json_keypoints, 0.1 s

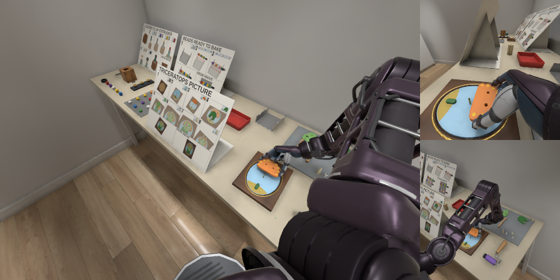R 314 -395 44, -12 63 -77, 98 19 1, 53, tips 13 -5 104, 12 84 106, 5 37 58, -8 35 52, -18 34 47. Base. Camera 121 -39 553, 60 -30 -74, -45 -89 0
{"arm": {"points": [328.4, -470.8, 135.9, 278.6, -402.2, 43.6, 349.9, -388.0, 44.3], "thumb": [13.0, -5.1, 104.1], "index": [12.5, 83.6, 105.5], "middle": [5.2, 36.8, 57.9], "ring": [-7.9, 34.6, 51.5], "little": [-18.0, 33.7, 46.6]}, "base": [0.0, 0.0, 0.000]}

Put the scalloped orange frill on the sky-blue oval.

{"arm": {"points": [327.5, -471.4, 130.5, 285.1, -401.3, 38.2, 341.6, -390.1, 38.7], "thumb": [13.3, -1.7, 104.7], "index": [12.6, 80.7, 106.7], "middle": [5.2, 36.8, 58.5], "ring": [-8.0, 33.8, 52.0], "little": [-17.9, 33.7, 46.6]}, "base": [0.0, -0.1, 0.000]}
